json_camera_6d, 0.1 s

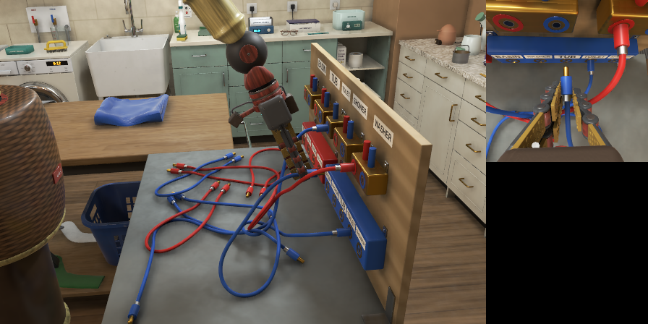R 127 18 972, 43 84 32, 7 32 -95, 16. Base. Camera 664, -4 -90 -44
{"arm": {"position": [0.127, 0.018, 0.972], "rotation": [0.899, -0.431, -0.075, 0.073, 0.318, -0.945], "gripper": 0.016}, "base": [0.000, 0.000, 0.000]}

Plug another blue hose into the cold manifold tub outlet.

{"arm": {"position": [0.128, 0.035, 0.978], "rotation": [0.899, -0.432, -0.076, 0.073, 0.317, -0.945], "gripper": 0.000}, "base": [0.000, 0.000, 0.000]}
